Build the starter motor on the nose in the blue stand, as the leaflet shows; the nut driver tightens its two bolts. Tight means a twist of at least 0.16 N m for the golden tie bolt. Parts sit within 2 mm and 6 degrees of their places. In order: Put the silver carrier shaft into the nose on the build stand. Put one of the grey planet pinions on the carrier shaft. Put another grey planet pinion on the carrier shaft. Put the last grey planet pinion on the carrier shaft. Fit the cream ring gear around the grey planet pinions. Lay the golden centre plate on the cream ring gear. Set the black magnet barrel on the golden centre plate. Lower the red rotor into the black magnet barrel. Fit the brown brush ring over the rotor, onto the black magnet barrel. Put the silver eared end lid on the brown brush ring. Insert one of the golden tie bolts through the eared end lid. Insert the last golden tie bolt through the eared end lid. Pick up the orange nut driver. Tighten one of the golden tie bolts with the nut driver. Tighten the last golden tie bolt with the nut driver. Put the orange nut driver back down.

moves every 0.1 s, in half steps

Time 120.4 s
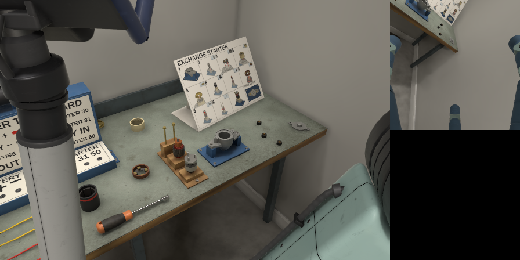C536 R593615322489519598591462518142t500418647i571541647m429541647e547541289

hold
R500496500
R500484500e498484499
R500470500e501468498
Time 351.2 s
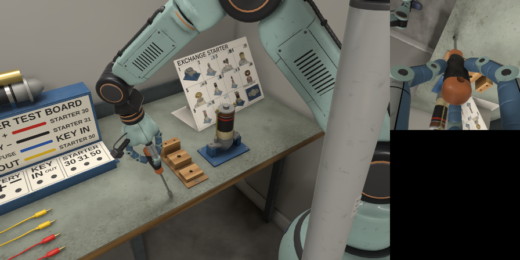C536 R472639407521597513447500585026t500480646i520511646m482511646e524526380

hold
R495508496t500511496i485492493m515494493
R487518494499500502500t500509496i487493494m513495494
R469522485496500507500t500508497i489494495m512496495
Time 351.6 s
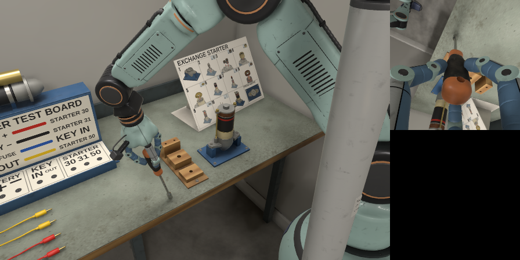C536 R470641407520597513447500585027t500480646i520511646m482511646e523527380

R454522474492500512500t500507497m510497496
R443532468492500514500t500506498i490495496m509497497
R437542467491500516500m507497498
R439552467489500517500t500505498m504498500
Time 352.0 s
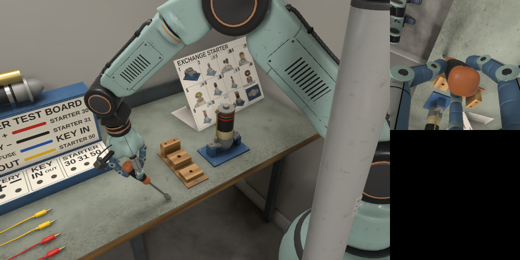C536 R460646401512599508447500585027t500480646i523512648m484511644e517532379

R445558469489500517500i487495494m501498501
R450564471491498516500t500504498m503497500
R454570474492500512500m506495499
R457574477495500509500t500504499m509495498
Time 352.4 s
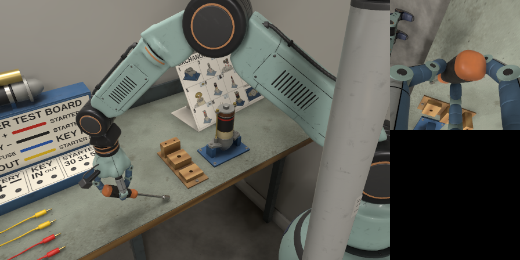C536 R447660394503600502447500585036t500478646i525514649m476515647e509542379

R465576479
R475572484
R483564489
R488554492t500510497i489490494m508495499
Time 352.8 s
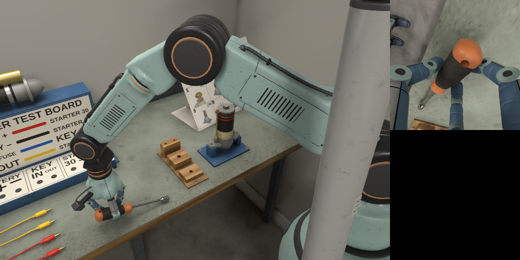C536 R441675390502600501447500585034t500474648i519516647m481515646e502554378

R491544495i493490496m504494499
R494534498i494490496m502494499
R498524499
R500512500i494489496m501493500
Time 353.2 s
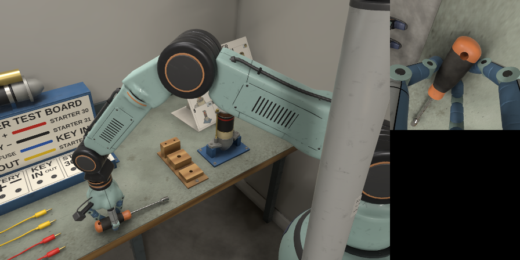C536 R440683390501600501447500585033t500473648i519515647m483514645e499559378

hold
hold
Rt500509497i495494498m501496500
Rt500503499i499498499m500498499
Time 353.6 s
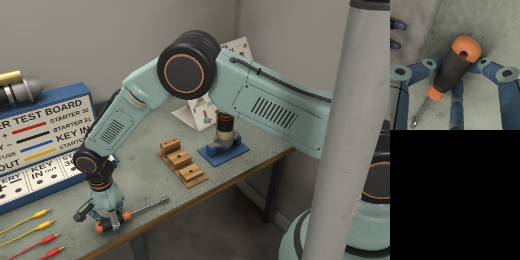C536 R440683390501600501447500585033t500473649i519515647m483514647e499559379

Rt500499500i501501500m499500499
Rt500497500i503502500m497501500
Rt500495500i505502500m495502500
Rt500486498i516506499m483507500
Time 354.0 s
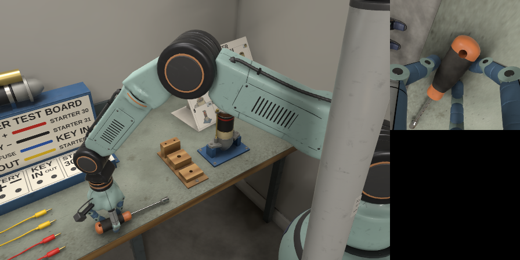C536 R440683390500600501447500584038t500470649i521516647m481515646e499559379

Rt500489498i513504500m486505501
R500502500t500495498m490503500
Ri502500500
Rt500502500
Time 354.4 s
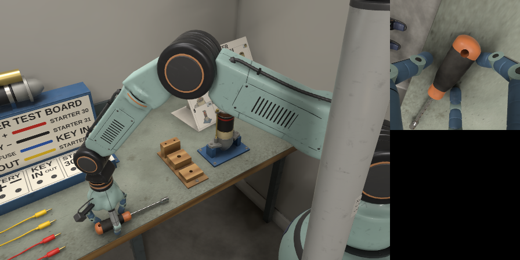C536 R440683390500600500447500584063t500460647i534520647m467520646e499559379

R500498500
R500492500m500499500
R501486498
R501478498
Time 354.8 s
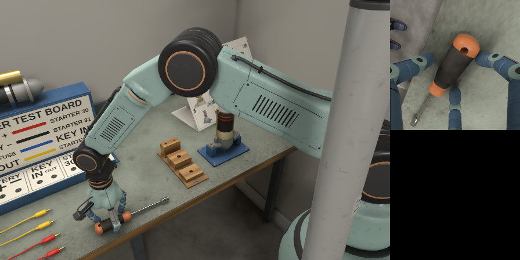C536 R440681389500600500446500584062t500461647i534520647m466519646e500558379

R500472500
R500468500499500502500
R502464499501500504500
R509452498504500514500
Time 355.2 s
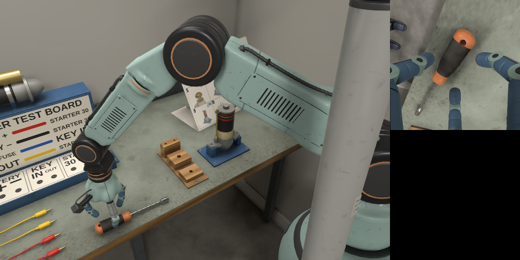C536 R440674389497600501447498584062t500461647i534520647m466519646e502553378

R518440495506500523500
R529424492506500529500
R536412490508500529500
R540404491506500523500
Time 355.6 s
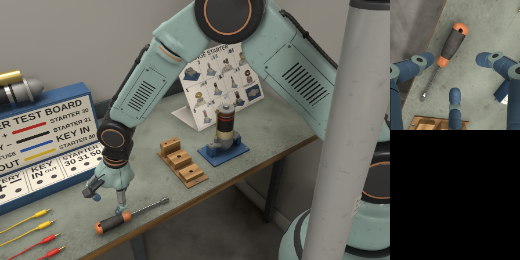C536 R446656388476597506449482584062t500461647i534520647m466519646e515533375

R540404491503500511500
R538406491502500509500
R538408491502500513500
R536416490504500516500
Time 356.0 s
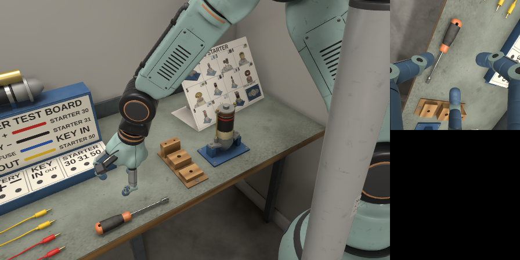C536 R455636386466594508451475583062t500461647i534520647m466519646e534517372

R532428491504500516500
R525442493504500514500
R520452496503500511500
R516462496502500509500
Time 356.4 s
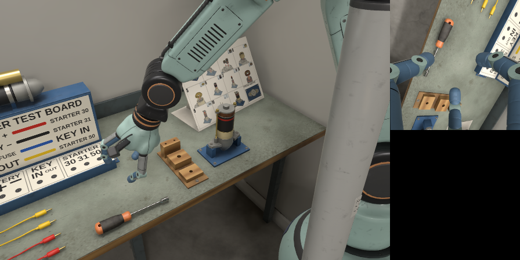C536 R460623384457589511454468583062t500461647i534520647m466519646e549509369

R513472498502500507500
R507486498
hold
hold
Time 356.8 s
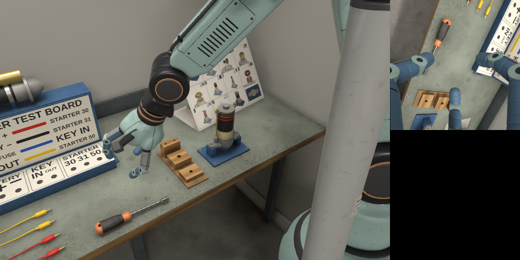C536 R461620384455588511455466582062t500461647i534520647m466519646e553507368

hold
hold
hold
hold
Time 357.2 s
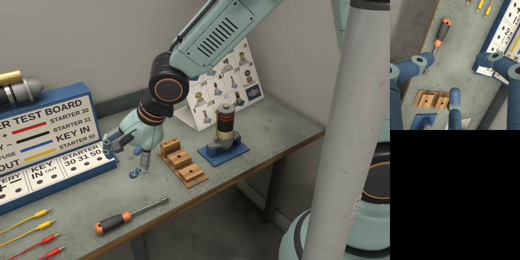C536 R461621384455588511454466582062t500461647i534520647m466519646e553507368

hold
hold
hold
hold
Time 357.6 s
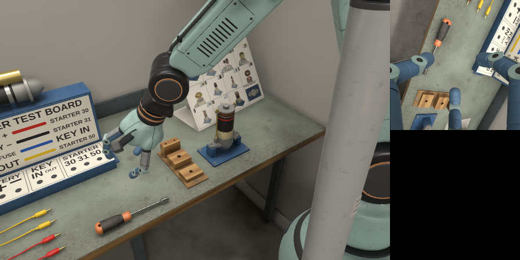C536 R461621384455588511454466582062t500461647i534520647m466519646e553507368

done
